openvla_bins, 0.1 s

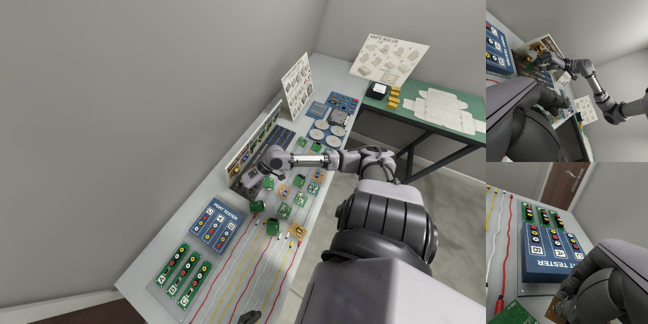R 34 148 754, -4 71 70, -91 27 -33, 0, tips 15 42 124, 21 53 126, 5 52 125, -12 42 56, -27 39 52. L 51 448 390, 92 -39 -1, 28 69 -67, 96, tips 15 12 123, 26 -105 124, 5 -106 125, -16 -106 122, -40 -102 103. Base. Head -57 57. Camera 805, 0 -54 -84

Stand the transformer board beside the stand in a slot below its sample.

127 124 130 130 144 142 0 128 128 128 128 128 128 128 128 128 128 128 128 128 128 128 128 128 128 128 128 128 255 128 128 128 128 128 128 128 128 128 128 128 128 128 128 128 128 128 128 128 128
